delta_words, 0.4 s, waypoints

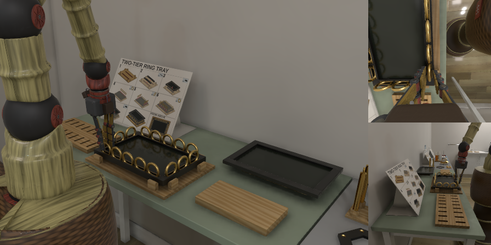R -267 569 1211, 3 100 5, -64 6 -77, 19. Base. Camera 635, 1 37 93, 100 -2 0

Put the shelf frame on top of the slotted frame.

R right 10 up 30 tipaway 0 B500500500
